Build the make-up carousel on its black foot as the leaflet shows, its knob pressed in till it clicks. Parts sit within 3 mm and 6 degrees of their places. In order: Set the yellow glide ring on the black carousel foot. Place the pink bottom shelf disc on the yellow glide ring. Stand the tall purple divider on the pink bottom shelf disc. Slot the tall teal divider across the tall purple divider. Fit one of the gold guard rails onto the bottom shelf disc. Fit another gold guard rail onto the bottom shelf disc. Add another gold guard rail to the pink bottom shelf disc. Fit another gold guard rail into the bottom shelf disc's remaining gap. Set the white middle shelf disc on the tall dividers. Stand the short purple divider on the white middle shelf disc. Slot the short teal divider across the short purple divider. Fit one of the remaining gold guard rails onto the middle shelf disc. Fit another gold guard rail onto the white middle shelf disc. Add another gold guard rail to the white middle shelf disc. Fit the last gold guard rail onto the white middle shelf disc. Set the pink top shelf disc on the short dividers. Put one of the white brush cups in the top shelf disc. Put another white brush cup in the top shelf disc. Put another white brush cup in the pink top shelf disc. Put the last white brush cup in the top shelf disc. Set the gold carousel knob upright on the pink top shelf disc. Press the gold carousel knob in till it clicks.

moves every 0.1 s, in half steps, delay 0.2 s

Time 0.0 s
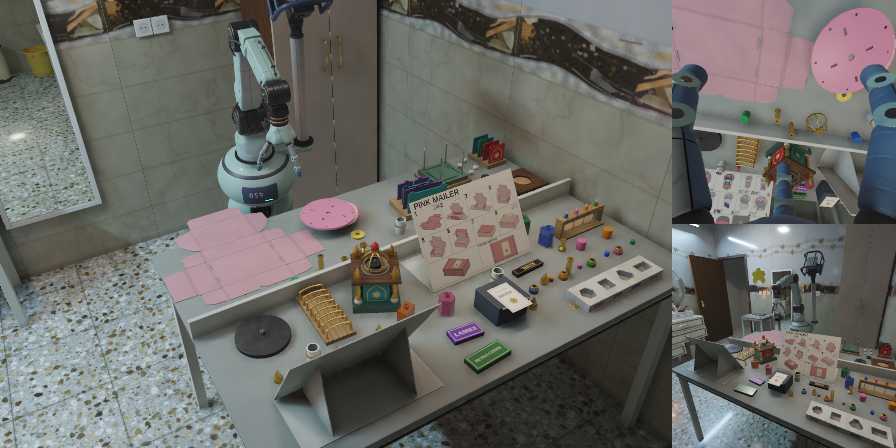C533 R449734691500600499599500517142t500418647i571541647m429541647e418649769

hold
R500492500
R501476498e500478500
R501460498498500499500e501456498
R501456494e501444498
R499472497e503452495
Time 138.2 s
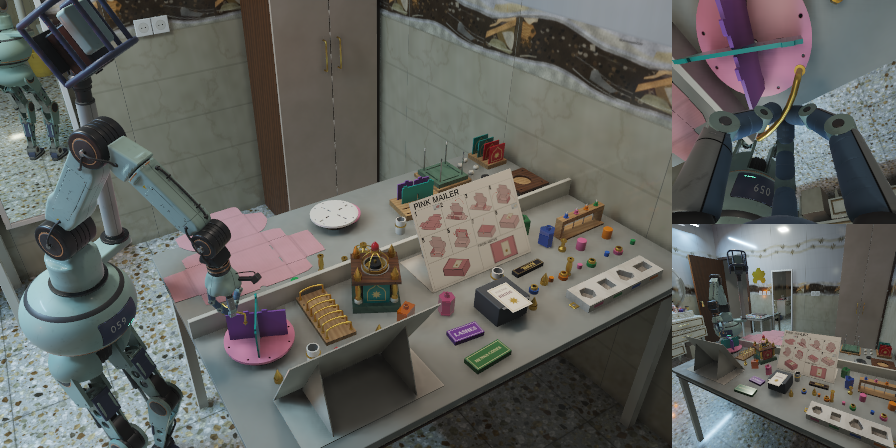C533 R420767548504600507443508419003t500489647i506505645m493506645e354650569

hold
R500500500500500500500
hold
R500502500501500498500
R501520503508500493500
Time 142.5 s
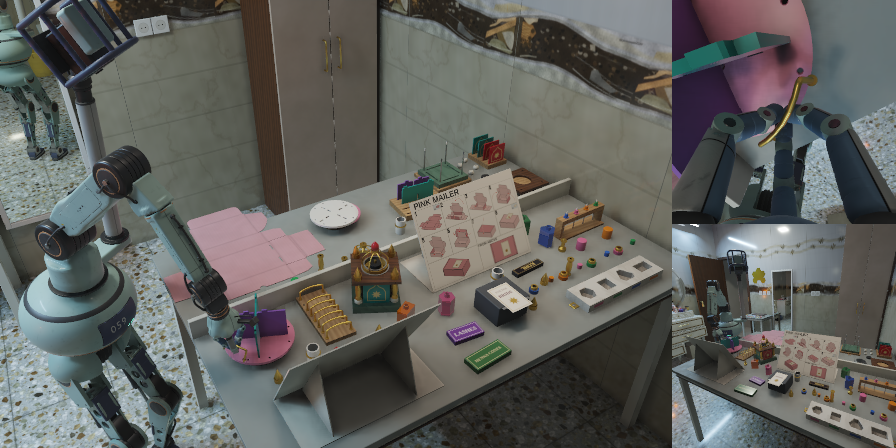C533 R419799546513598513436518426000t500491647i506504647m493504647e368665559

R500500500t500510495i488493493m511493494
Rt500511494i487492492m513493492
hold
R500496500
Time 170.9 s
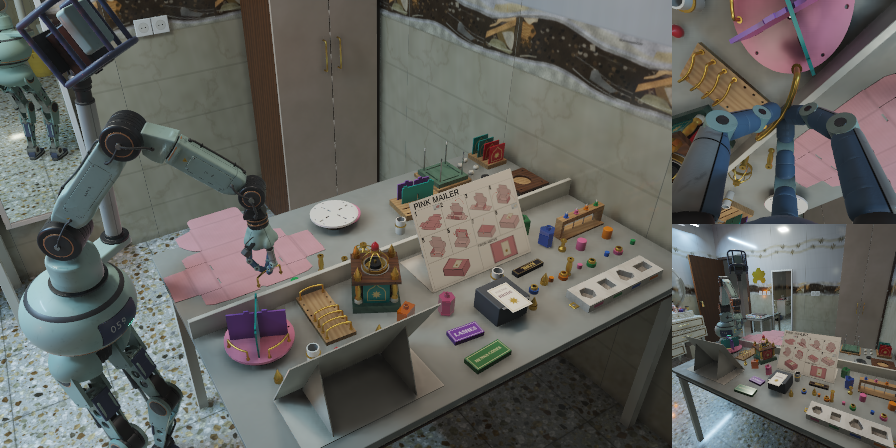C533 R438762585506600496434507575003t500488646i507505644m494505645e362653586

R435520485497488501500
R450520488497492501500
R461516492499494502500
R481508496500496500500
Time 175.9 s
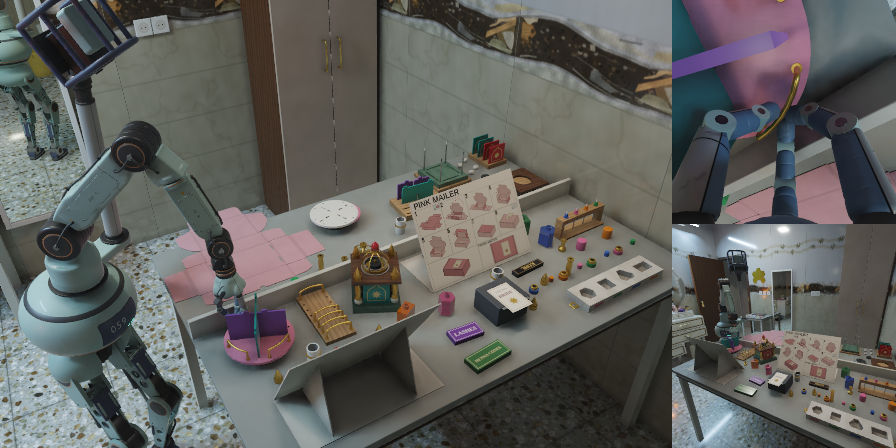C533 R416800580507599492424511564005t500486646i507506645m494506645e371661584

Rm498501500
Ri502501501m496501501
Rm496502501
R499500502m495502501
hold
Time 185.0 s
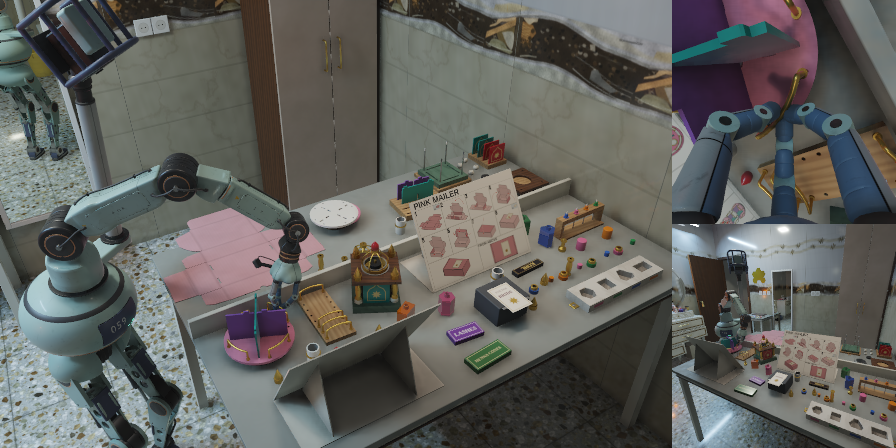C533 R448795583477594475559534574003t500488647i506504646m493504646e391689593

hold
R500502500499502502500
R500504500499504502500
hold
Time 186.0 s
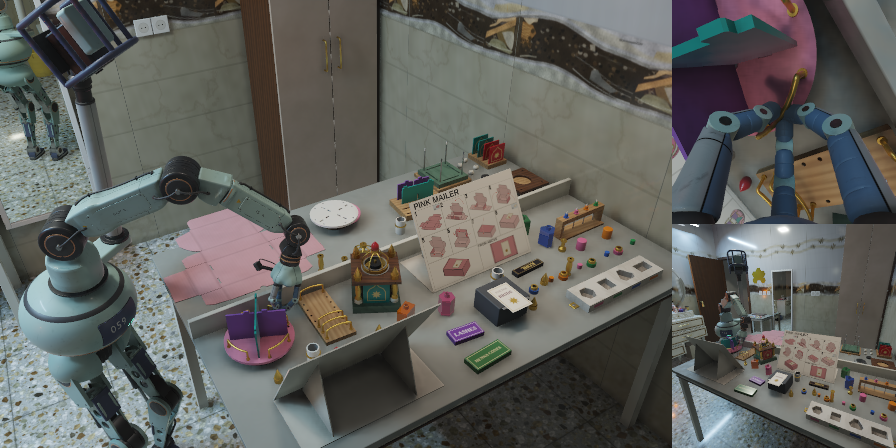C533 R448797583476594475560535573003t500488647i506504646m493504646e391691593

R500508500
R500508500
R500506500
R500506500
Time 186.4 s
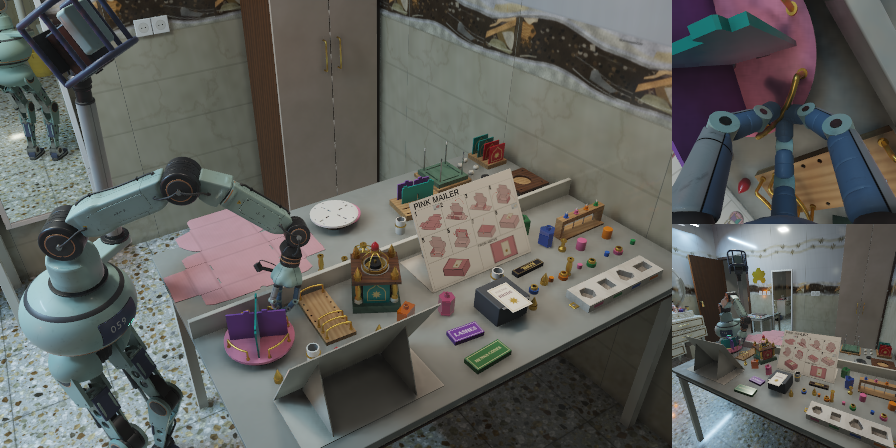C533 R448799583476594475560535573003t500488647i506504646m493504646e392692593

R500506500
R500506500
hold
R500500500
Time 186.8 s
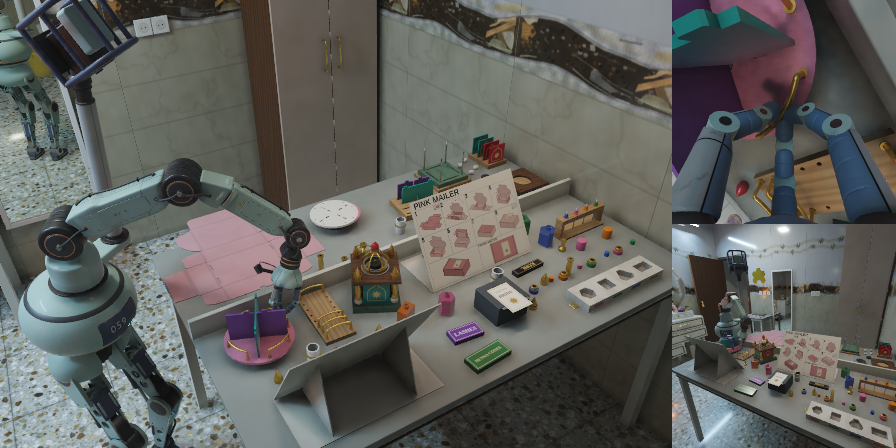C533 R448800583476594475560535573003t500488647i506504646m493504646e392693593

hold
hold
R500500500
hold
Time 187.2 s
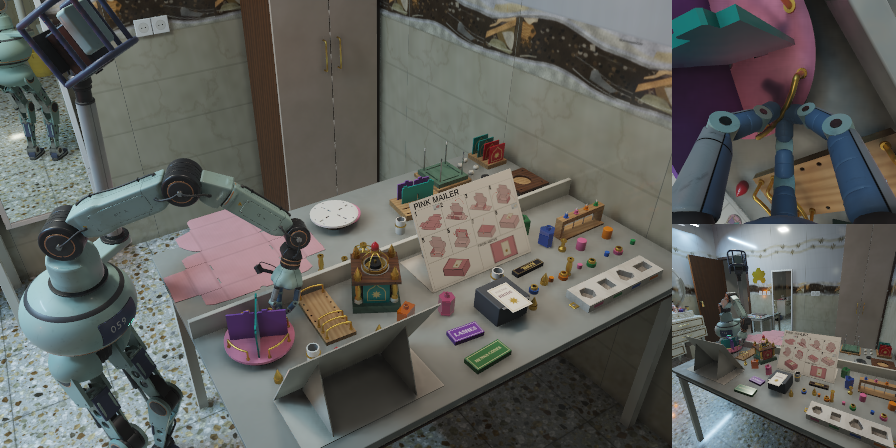C533 R448800583476594475560535573003t500488647i507504646m493504646e392693593

hold
Rt500510495i497494497m504494497
Rt500503499i499498499m501498499
Rt500499500i501501500m499501500
Rt500497500i503502500m497502500
Rt500495499i506503500m494503500
Rt500495499i508503500m492503500
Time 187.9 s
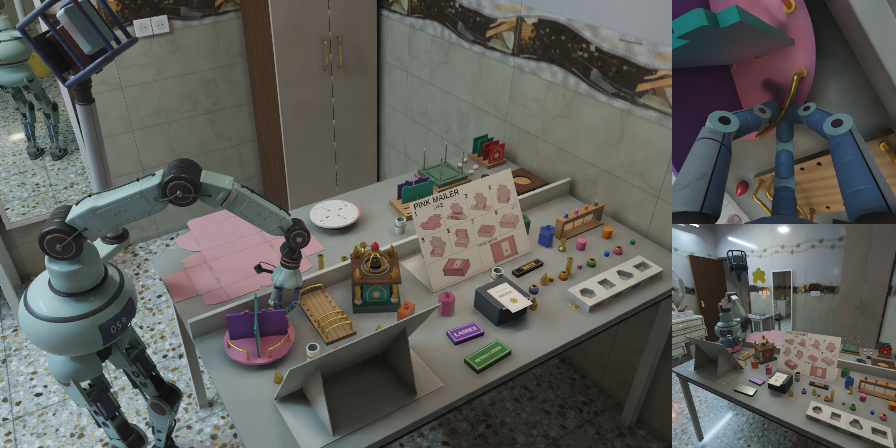C533 R448800583476594475560535573006t500486648i507506646m493506646e392693593

Rt500498499i506502500m495502500
hold
Rt500502500
hold
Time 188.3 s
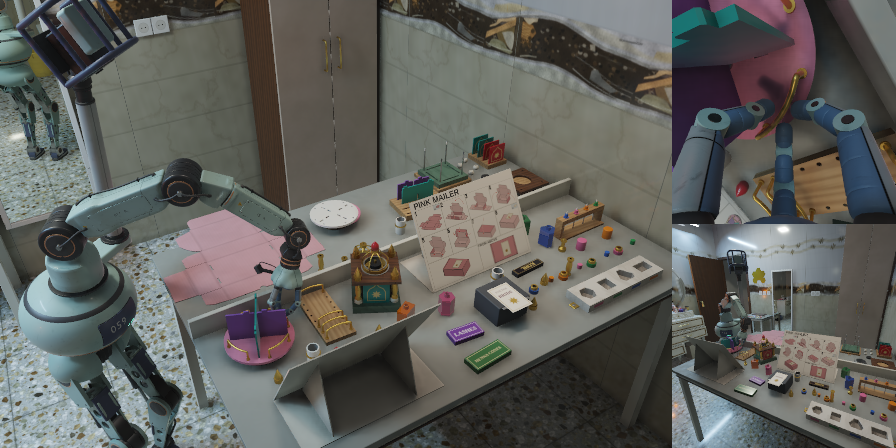C533 R448800583476594475560535573018t500481647i514508646m486508646e392693593

R501502503t500501500
hold
R502500501
hold
hold
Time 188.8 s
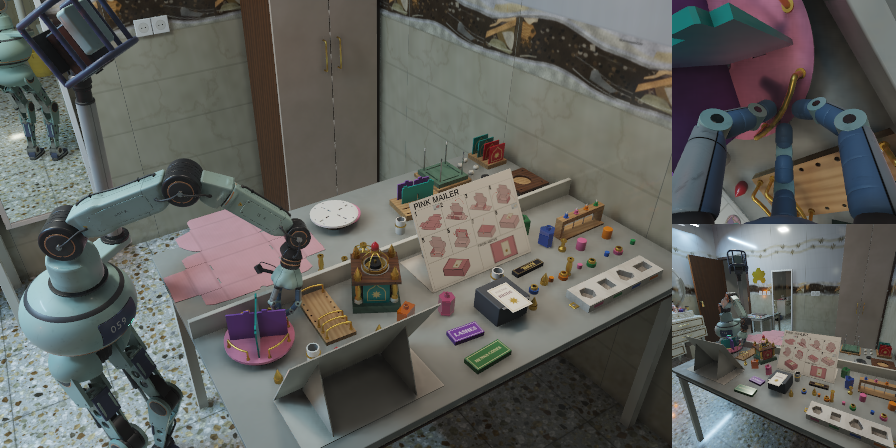C533 R449800583476594475560535573018t500483647i515509646m486508646e392693593

R500474500
R500442500
R499414502
R494400503501498498500t500494500i505503500m494503500
R475404511509496491500t500482500i515509500m484509500
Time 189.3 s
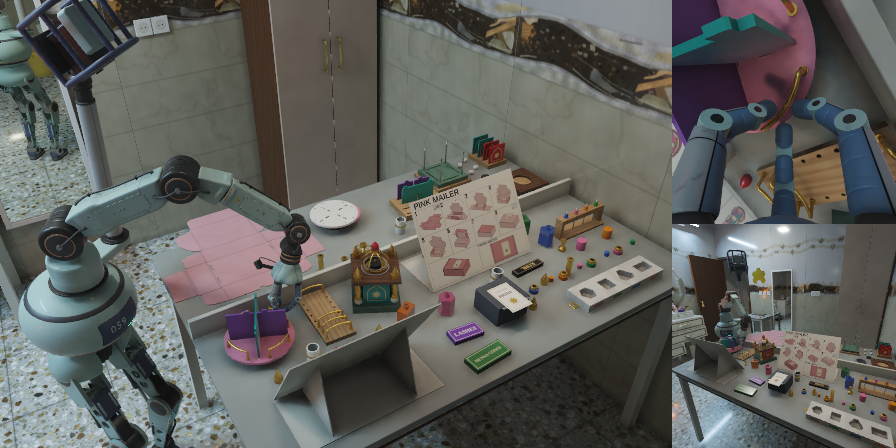C533 R449794583476594475560534573018t500483647i515509646m486508646e391689593

R454418520520492484500t500471500i525514500m475515500
R443444523526488478500t500465500i531518501m469518501
R442466525526488478500t500463500i533519500m466519500
R452482521521490482500t500466500i533519499m466519499
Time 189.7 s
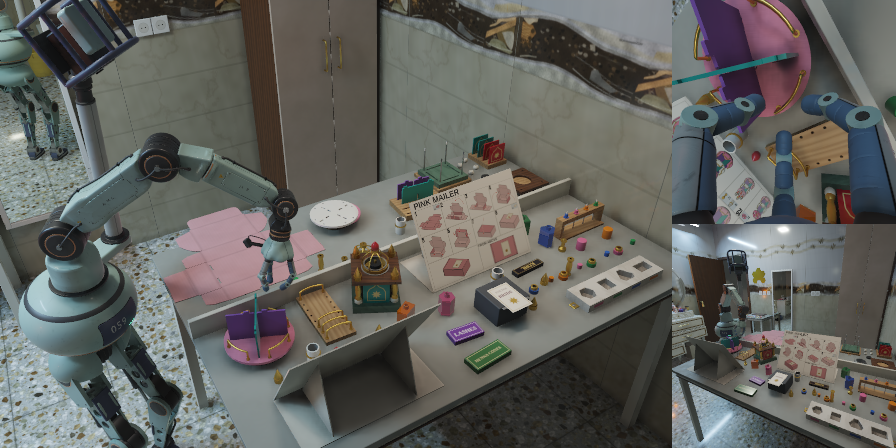C533 R444774586483597482559525577050t500466647i528516647m472516647e379670591

R463488516518492485500t500479500
R479494509t500488499i512507499
Rt500494499
Rt500497499
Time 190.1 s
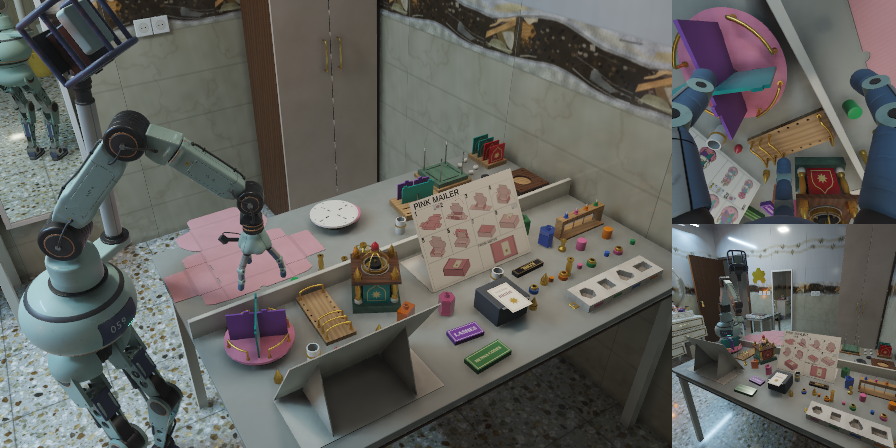C533 R433769591499600498554502584139t500423648i567539647m432539647e364655588

hold
R500500500t500501500 B499500499
B491498490
B477494474
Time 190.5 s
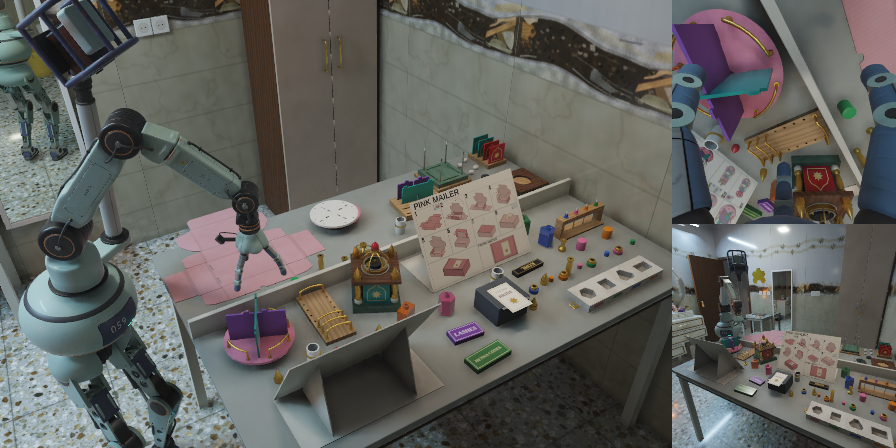C533 R432769591500600499554501584142t500418647i571541647m429541646e363654588

R495498502501500498500 B462490458
B452488448
B450488445
B456490452
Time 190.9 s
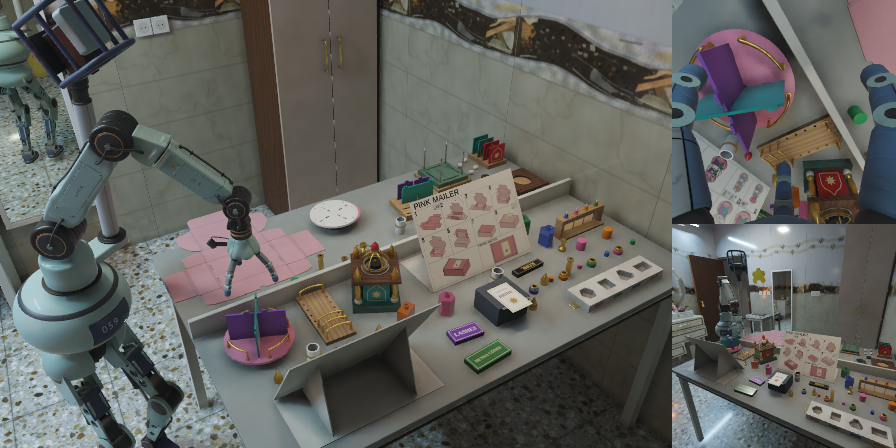C533 R424769584499600499560501580142t500418647i571541647m429541646e354654586

B466492462
B482496479
B495500494
B496503497
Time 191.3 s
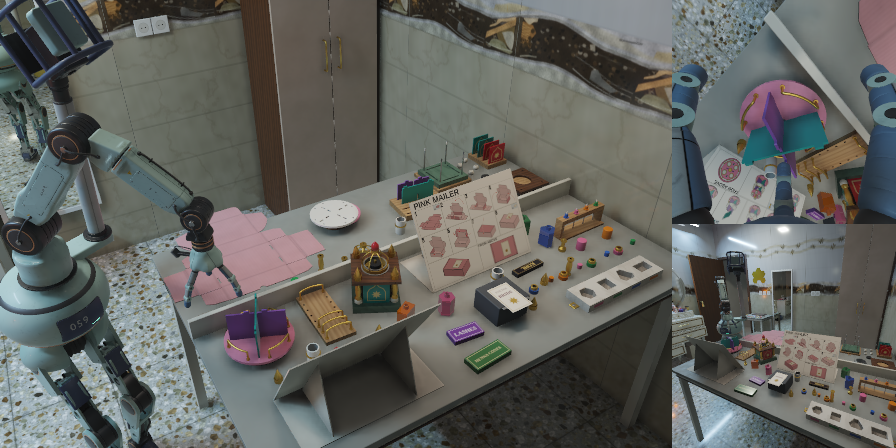C533 R401768572500600499571500570142t500418647i571541647m429541646e333654584

B490505492
B482507485
B475510480
B469512475
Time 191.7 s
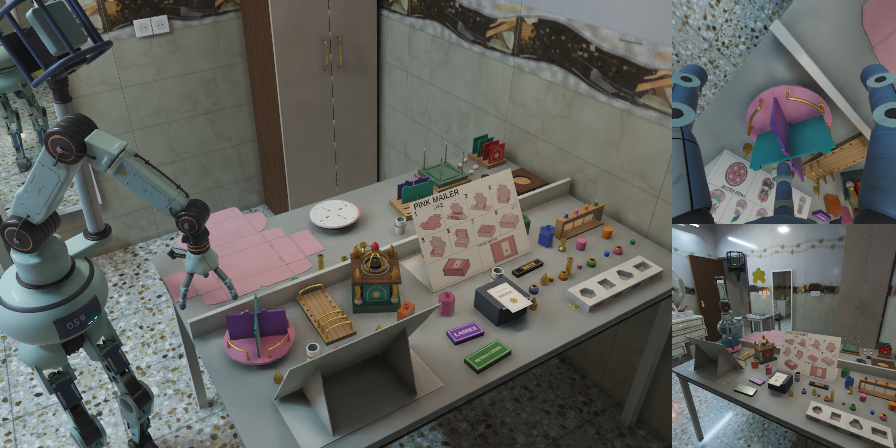C533 R400769571500600500573501569142t500418647i571541647m429541646e331654585

B463514471
B459516467
B454519463
B450521460
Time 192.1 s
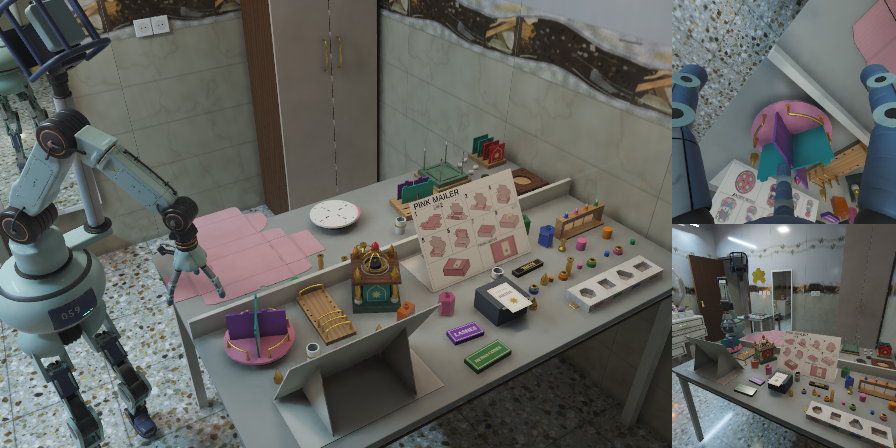C533 R390769575500600499577501563142t500418647i571541647m429541646e323654594

B447522457
B443524453
B441525452
B438526450
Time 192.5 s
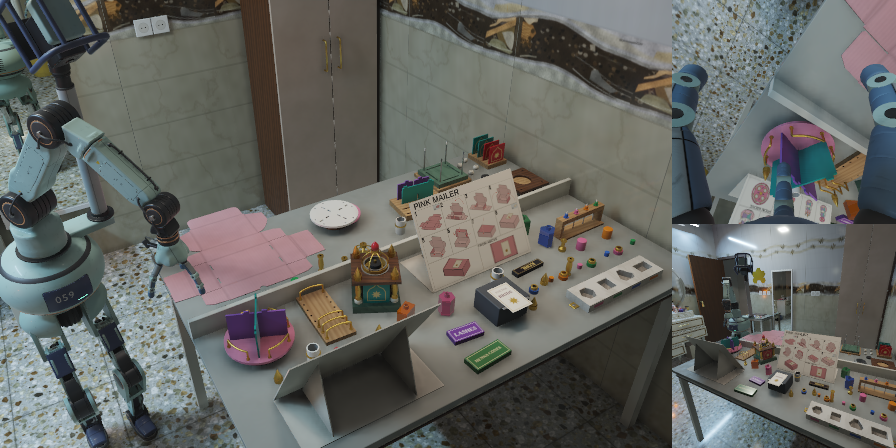C533 R376769583500600499585501553142t500418647i571541647m429541646e311654609

B436527449
B434528446
B434529445
B435529447
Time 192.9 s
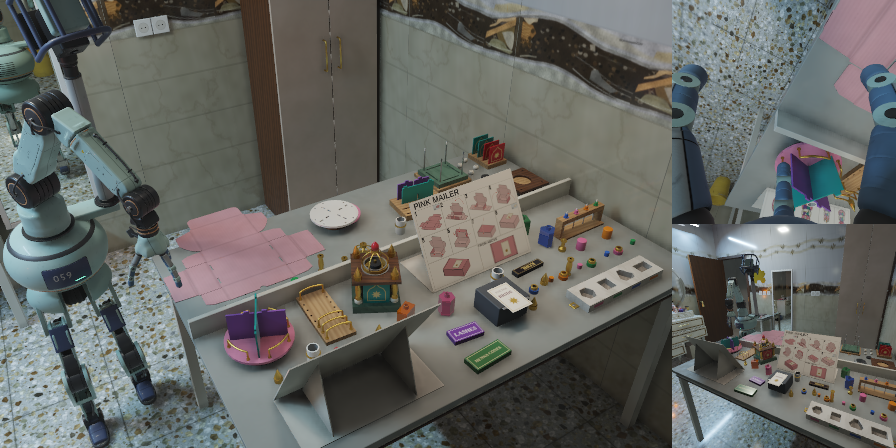C533 R359769594500600500592500540142t500418647i571541647m429541646e300654630

B434529447
B436527448
B437527448
B438526449
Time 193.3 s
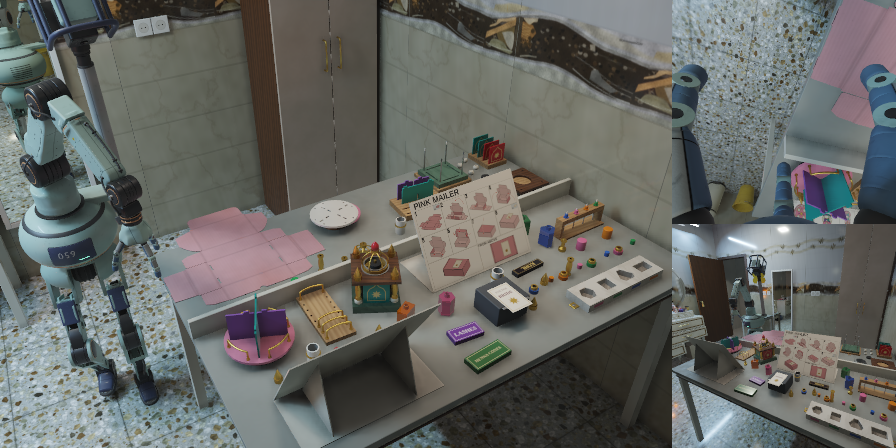C533 R343769610500600499597500524142t500418647i571541647m429541646e291654655

B442524453
B445523456
B449521459
B453520462
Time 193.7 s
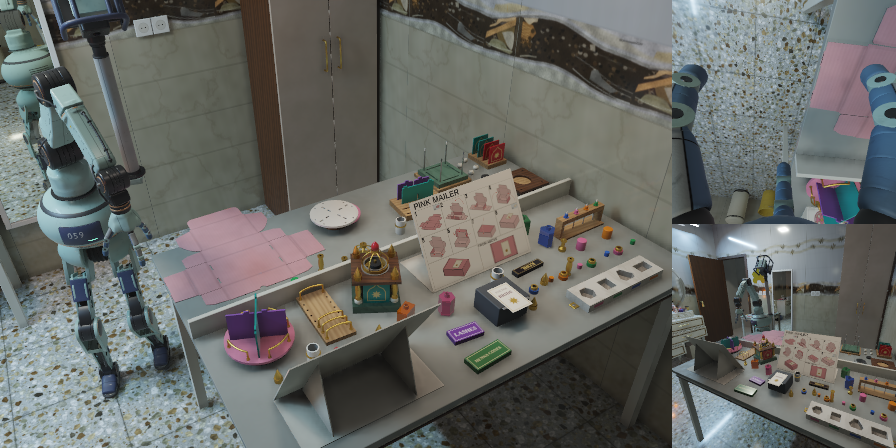C533 R331769626500600499600500509142t500418647i571541647m429541646e286654678

B457518465
B463515470
B467513473
B473510478
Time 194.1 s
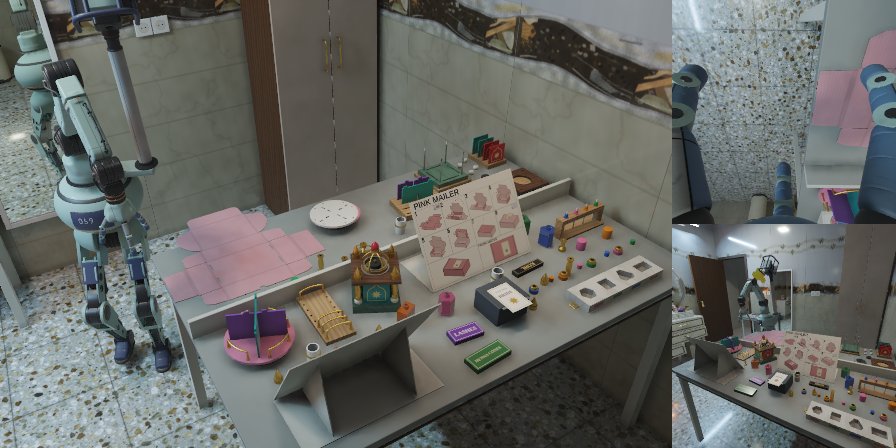C533 R324769640499600499600501497142t500418647i571541647m429541646e285654697

B479508483
B485506488
B491504493
hold
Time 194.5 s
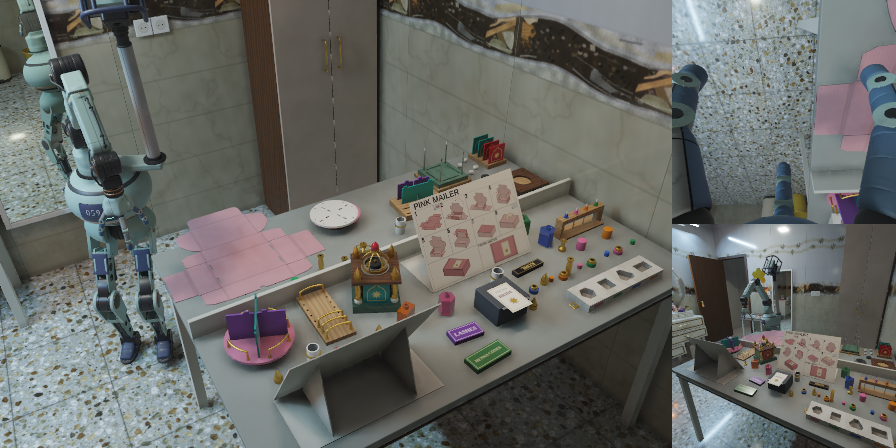C533 R320769648499600499599501490142t500418647i571541647m429541646e285654708

B499502501
B499505504
B498508506
B497512508
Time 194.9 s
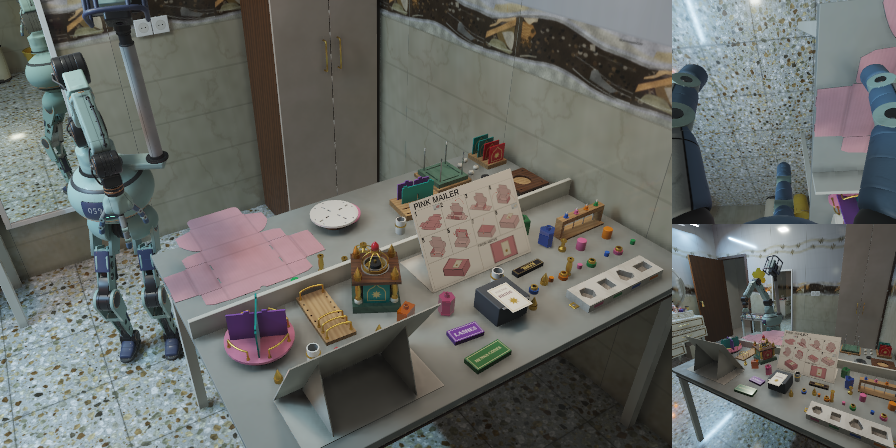C533 R319769650499600500599501489142t500418647i571541647m429541646e286654710

B496515510
B495518513
B495521516
B494524518
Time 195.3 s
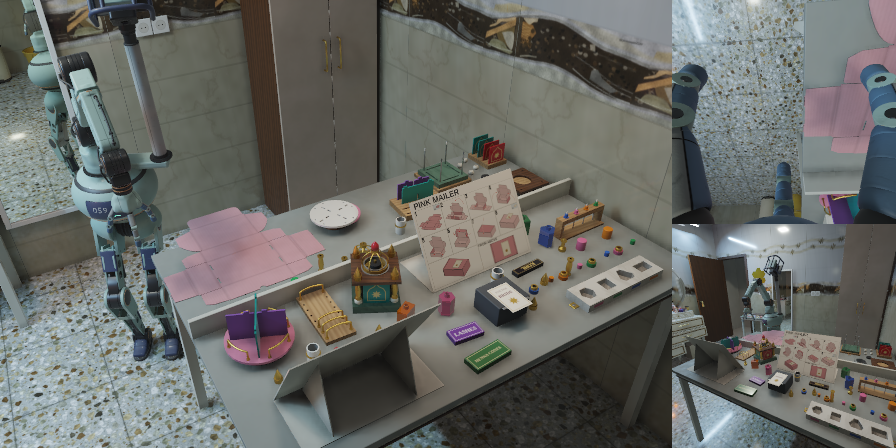C533 R327769652499600500600501491142t500418647i571541647m429541646e292654712

B493527519
B493529520
B492531522
B492533524
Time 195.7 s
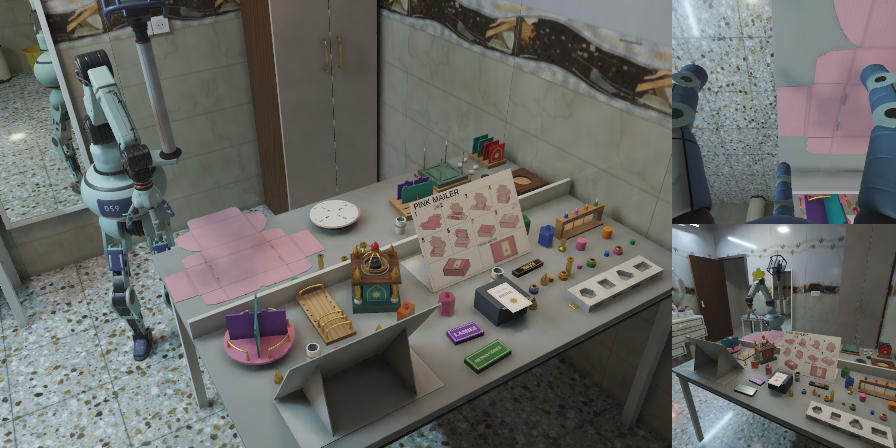C533 R343769659499600500600501496142t500418647i571541647m429541646e305654717

B491535525
B491536526
B491536527
B490538528
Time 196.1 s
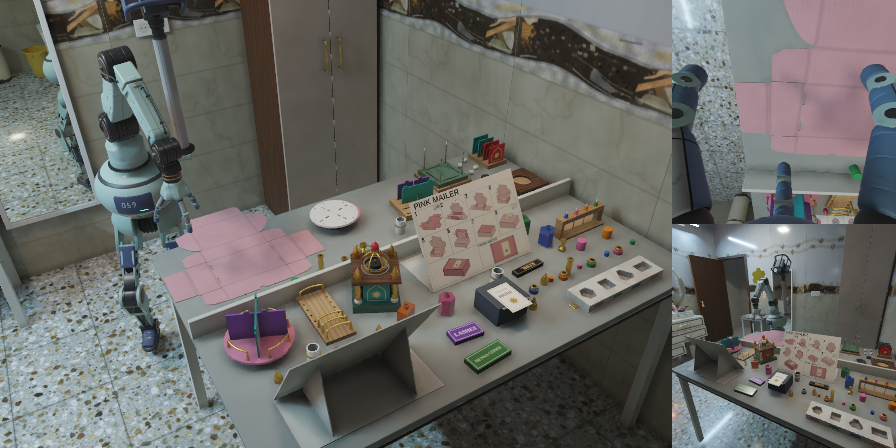C533 R364769669499600500600501504142t500418647i571541647m429541646e322654724

B490539528
B490539528
B490538528
B490537527
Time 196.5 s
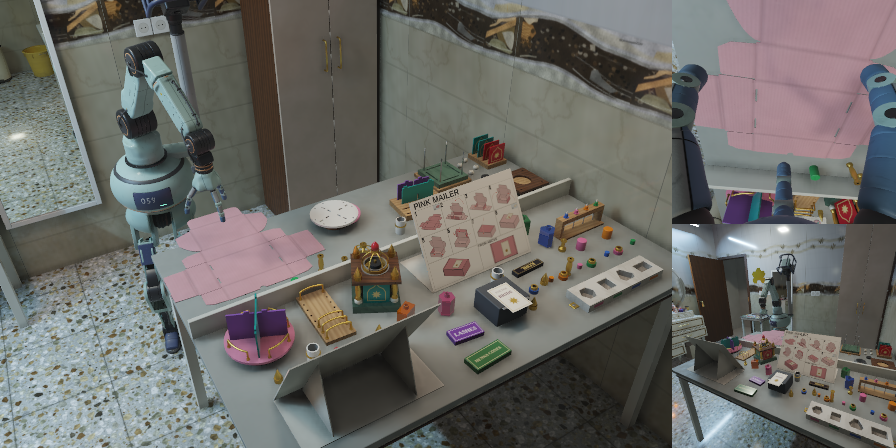C533 R388769683499600499599501512142t500418647i571541647m429541646e341654734

B491537527
B491536526
B491536526
B491534525
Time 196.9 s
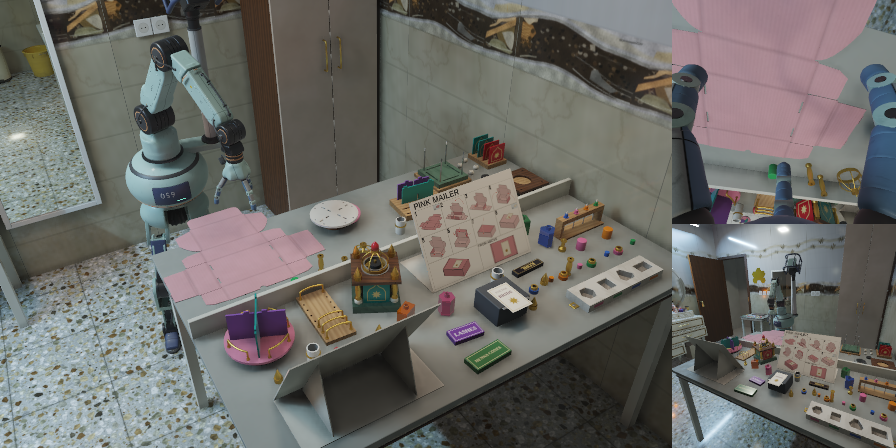C533 R410769699499600499598501520142t500418647i571541647m429541646e360654746

B492532524
B493530522
B493528520
B494525518
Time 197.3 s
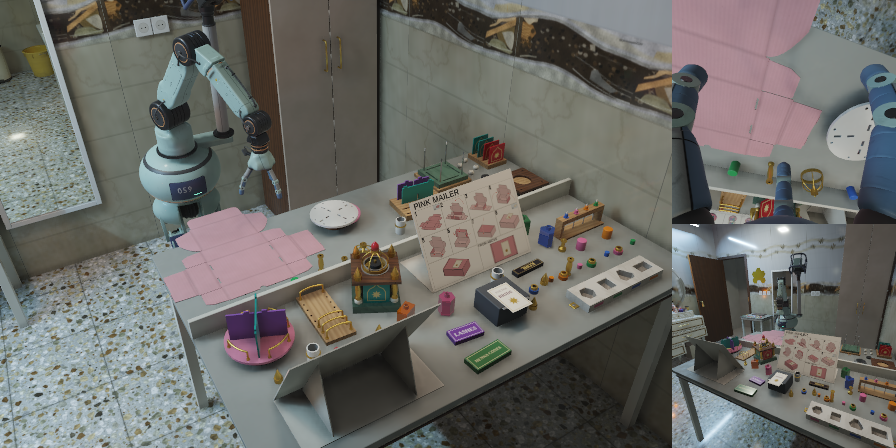C533 R430769715499600499596501528142t500418647i571541647m429541646e375654757

B495523516
B495520514
B496516512
B497513510
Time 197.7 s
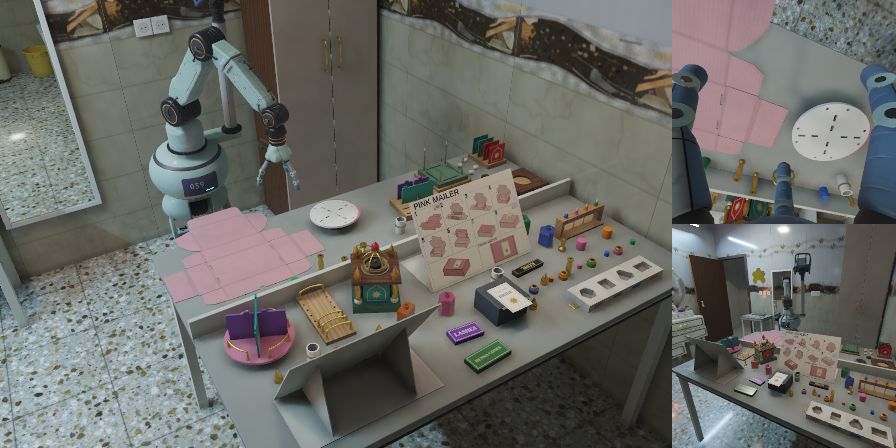C533 R443769727499600499594501533142t500418647i571541647m429541646e387654767

B498510507
B498507505
hold
hold
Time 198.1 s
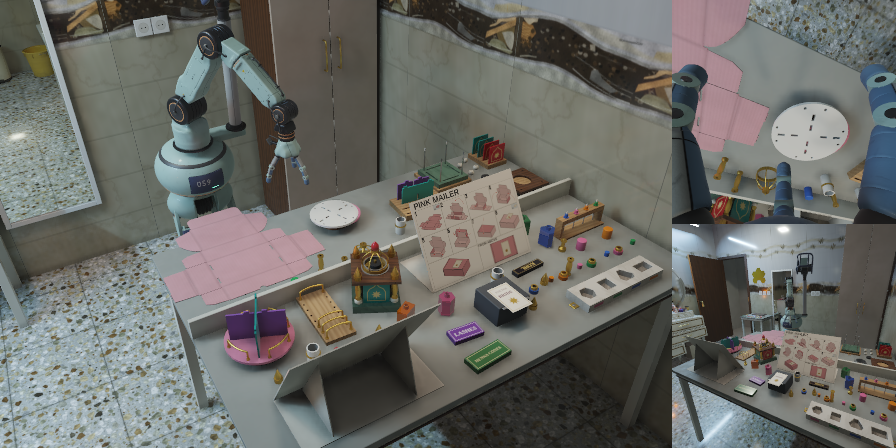C533 R450769734500600499593501536142t500418647i571541647m429541646e392654772

hold
hold
hold
hold
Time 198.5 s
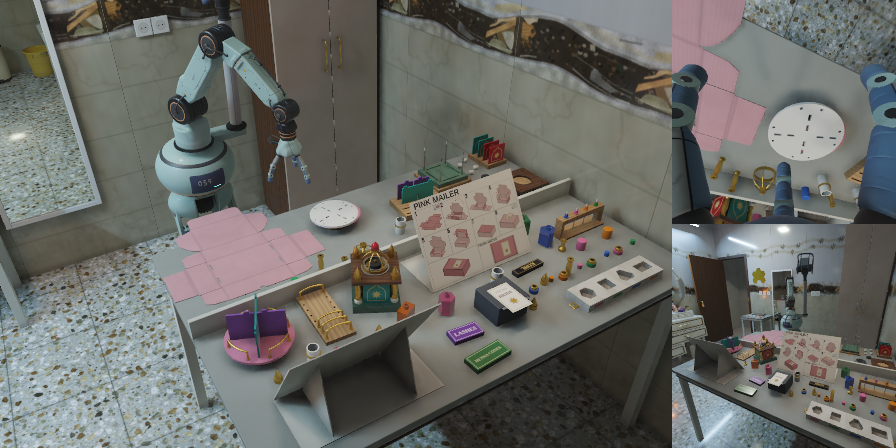C533 R451769735500600499593501536142t500418647i571541647m429541646e393654773

hold
R504502497
R524510490
R548520483500498500500
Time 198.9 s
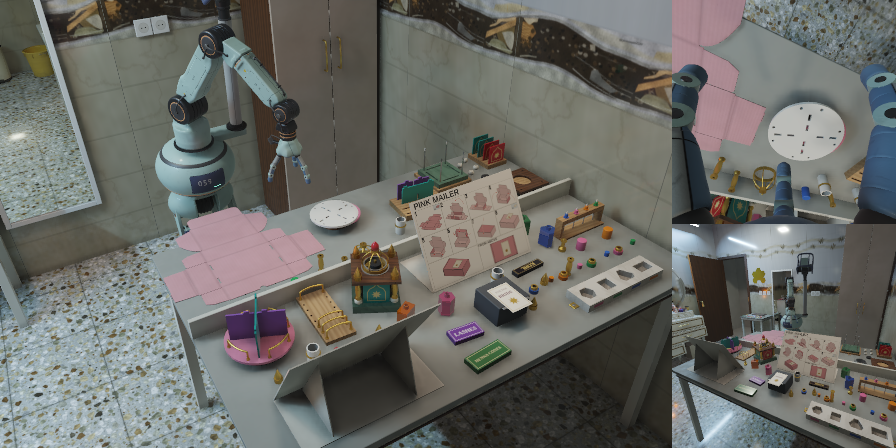C533 R451769735500600499593501536142t500418647i571541647m429541646e393654773

R575530473500496500500
R590538466500494500500
R591540464501494498500
R585536467
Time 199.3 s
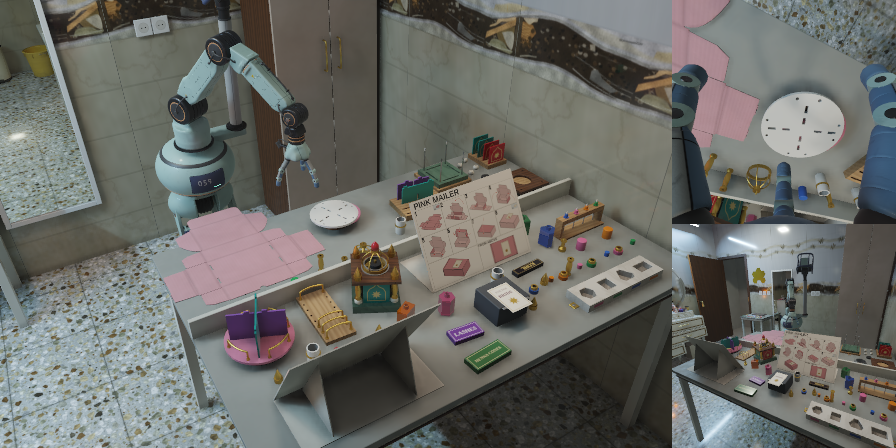C533 R461773732499600500593501538142t500418647i571541647m429541646e401661770

R576532471499496497500
R564526476
R549520482498498499500
R536516485498498499500
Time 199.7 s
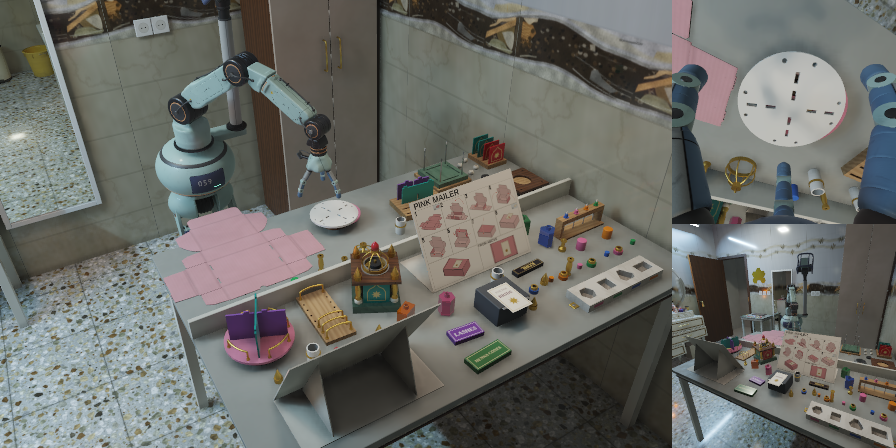C533 R480781725499600500591500541142t500418647i571541647m429541646e414679764

R521508491
R506502497
R500500500501500498500
hold
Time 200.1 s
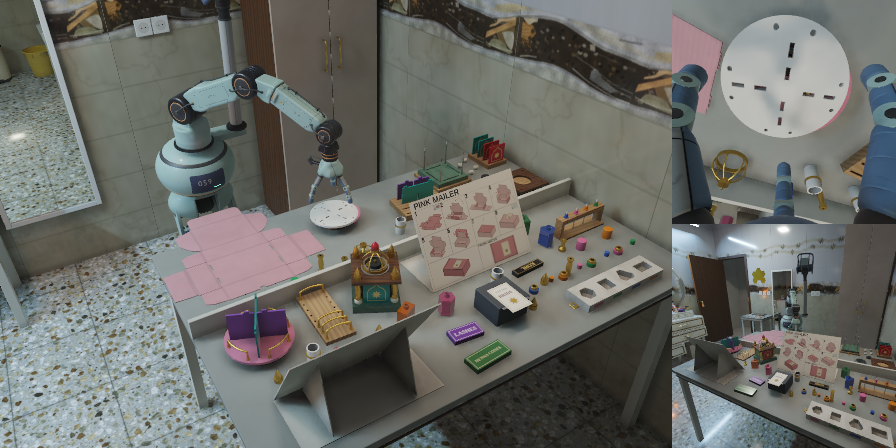C533 R488784722499600500590501543142t500418647i571541647m429541646e419689763

hold
hold
Rt500495498i504503498m496503498
Rt500486492i512507493m488507493
Rt500478485i520511486m481511487
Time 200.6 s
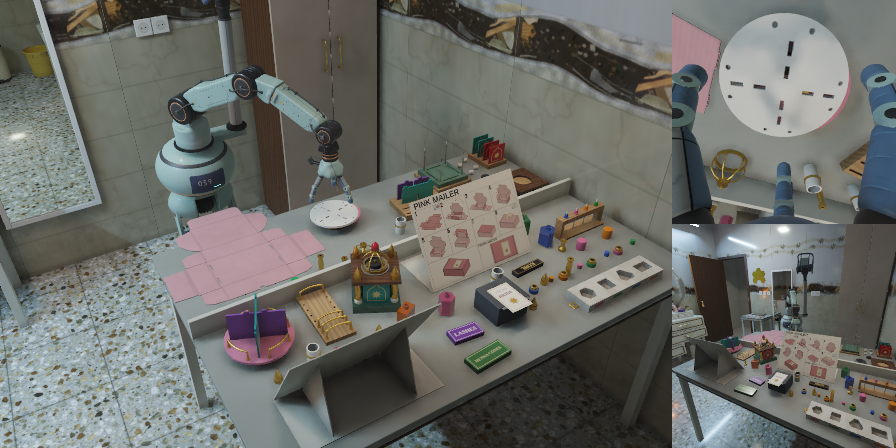C533 R488784722500600500591500543142t500418647i571541647m429541646e419689763

Rt500479483i520511484m480511484
Rt500486488i514508488m486508488
hold
hold
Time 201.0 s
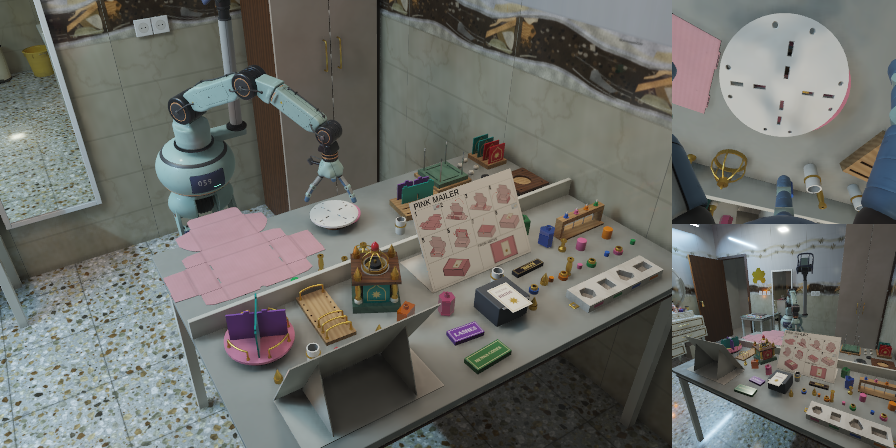C533 R488784722500600500591500543142t500397633i588551635m412551635e419689763

hold
R501524498t500505504i495498503m504498503
R504550497t500502502i497499503m503498503
R505566496t500504503i496498502m504498502
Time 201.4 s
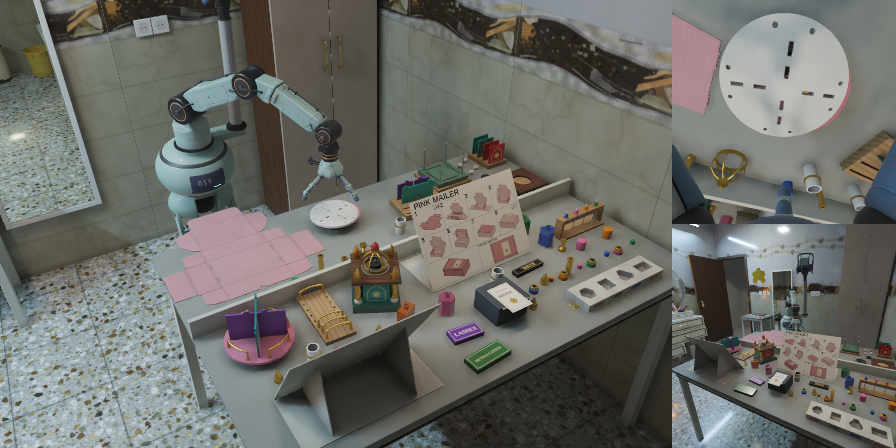C533 R488784722500600500590500543142t500391627i595555629m405555629e419689763

R505566496i496498503m504498503
R502560497t500505503i493496505m507496505
R501552498t500501501i501500500m499500500
R500540500i502501498m498501498
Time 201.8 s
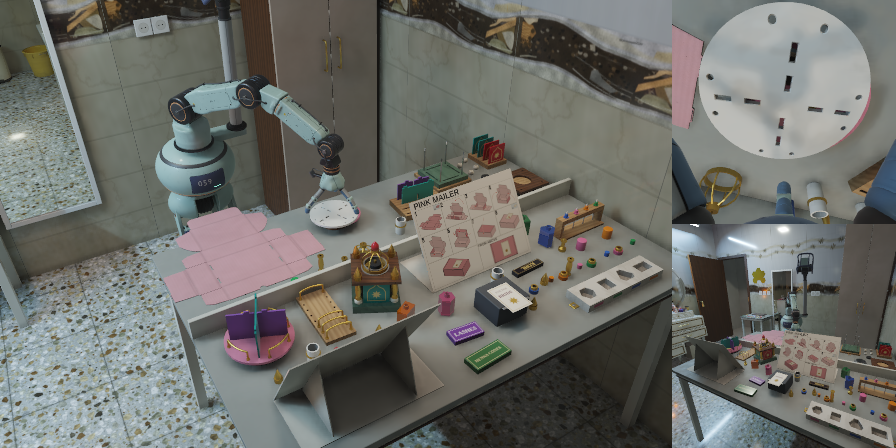C533 R489799721500600501590500543142t500396631i589552633m410552633e422697761

R500528500
R500516500m499501499
hold
hold
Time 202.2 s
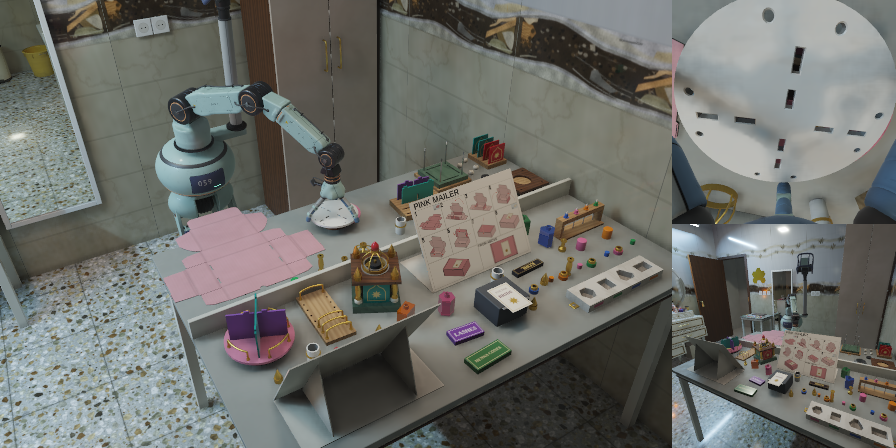C533 R489807721500600500590500543142t500396631i590552633m410552633e423703760

hold
Rt500506505i495497504m505497503
hold
Rt500506505
Rt500505504i501501499m504498504
Rt500502501i499499501m504498502
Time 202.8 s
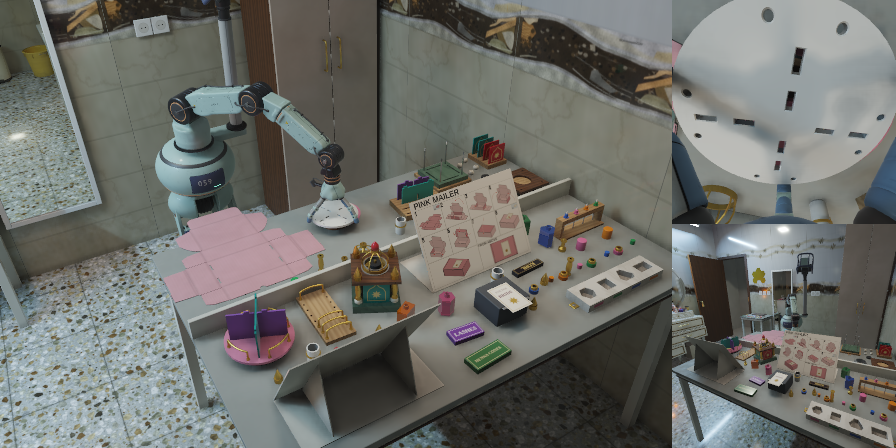C533 R489807721500600500590500543142t500400635i587551635m413550634e423703760

Rt500508504i489494507m512493507
Rt500515506i479488511m521488510
Rt500517508i476486512m523486511
Rt500516507i477487511
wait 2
R500480500
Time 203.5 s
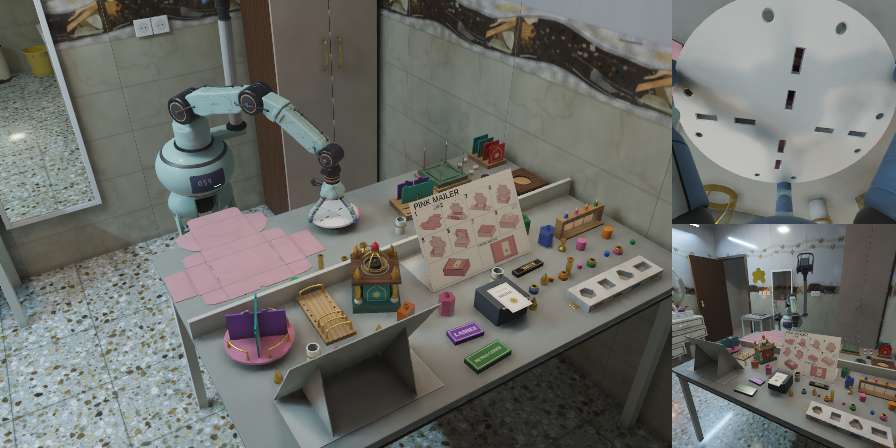C533 R489806721500600500590500543142t500404637i585549636m416549636e423703760

R500454500499498502500
R500430500
R496414503500496500500
R481410505500490500500
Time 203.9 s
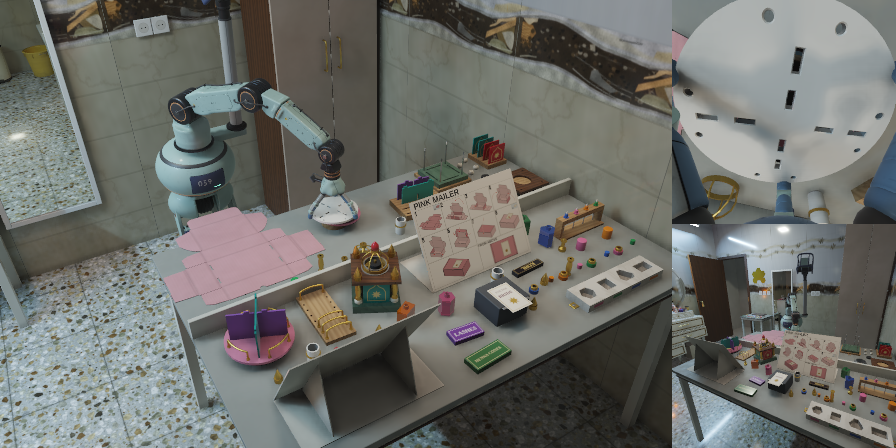C533 R489800721500600500590500543142t500404638i585549636m416549636e423700760

R462418511500484500500
R442438518500478500500
R426454525500476500500
R418464528502474501500
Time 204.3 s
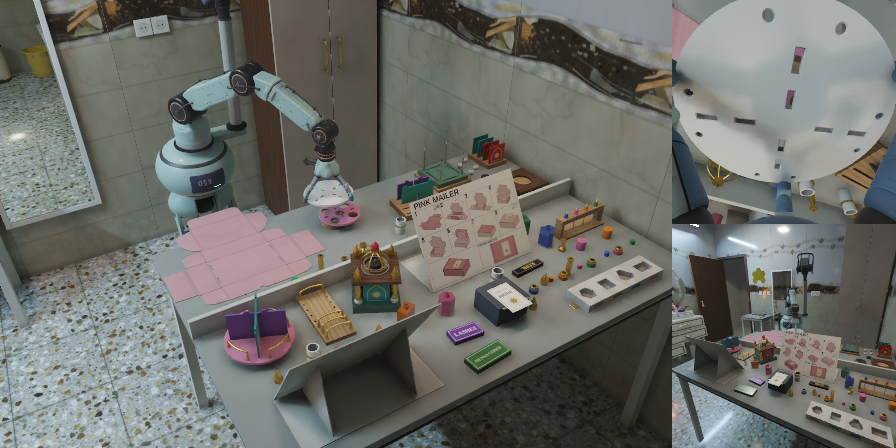C533 R483782723500600500586500551142t500404638i585549636m416549636e417685763

R418468528502474501500
R424470526501476503500
R430472523501478503500
R441476520502480501500
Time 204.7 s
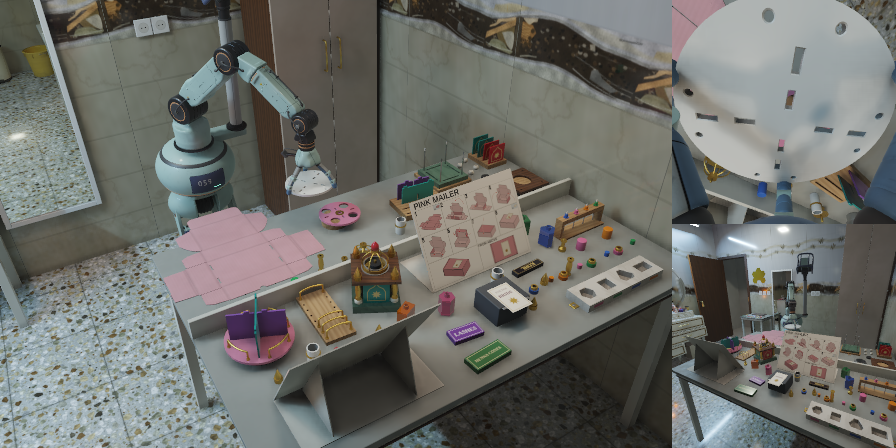C533 R466775728501600500574500567142t500404638i585549636m416549636e405667767

R449480517502484501500
R458484513501488503500
R467486509499490502500
R484492505500494500500
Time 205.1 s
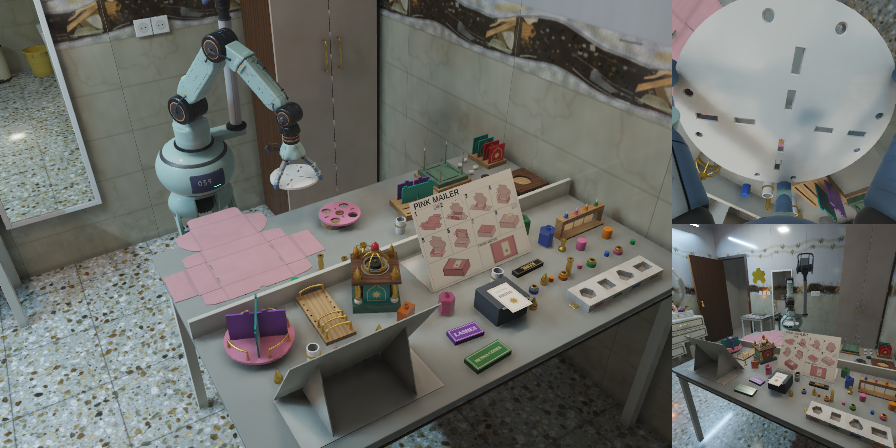C533 R453770732500600500564500577142t500404638i585549636m416549636e396657771

Ri477488511m523488510
R500500500
hold
hold
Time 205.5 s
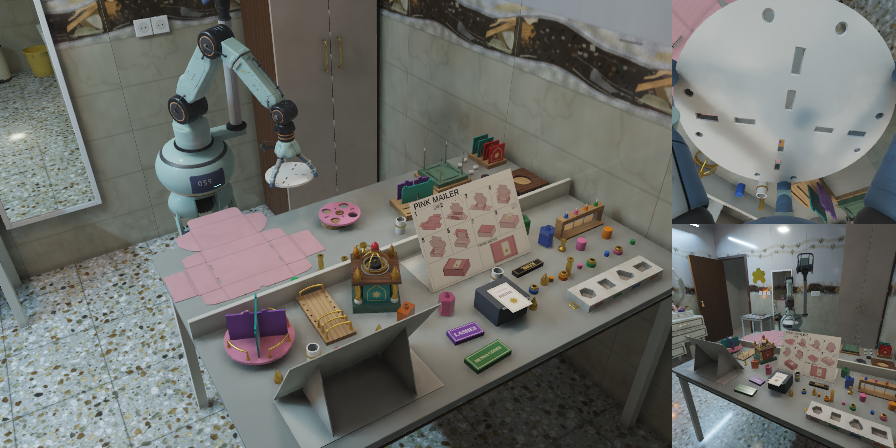C533 R450769733500600500561500579142t500404638i585549636m416549636e392654772

B500498499
B501495497
B502492494
B503489491
B503485489
